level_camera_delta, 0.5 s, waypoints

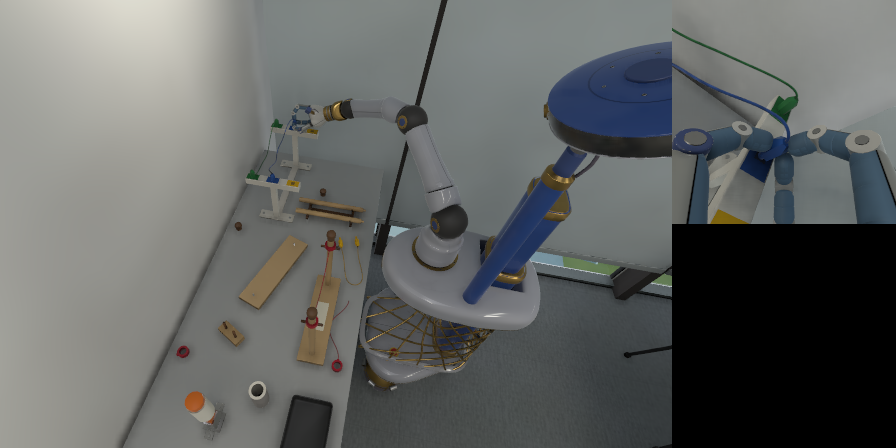R -126 936 1269, -90 41 17, 10 -19 98, 13, tips 0 -20 133, 11 6 131, -11 6 132. Base. Camera 1175, 4 78 62, 100 -5 0

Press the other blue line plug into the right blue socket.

R500506501494500501487t500520484i485488488m516484483 B500500500
